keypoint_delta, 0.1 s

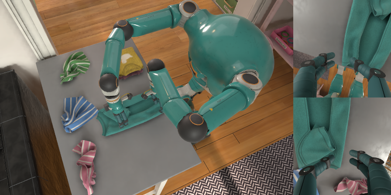R -107 964 429, 11 97 -24, 54 -26 -80, 36, tips 0 -27 146, 12 26 147, -12 26 147. L 75 955 504, 11 97 -20, -54 23 81, 36, tips 0 27 145, 12 -26 146, -12 -26 146. Base. Camera 1740, 2 87 50, 100 -2 0

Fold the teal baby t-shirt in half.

R486495515489500507507502508t500500500i500500500m500500500 L493493463484500517503507518t500500499i500500500m500500500 B500500500
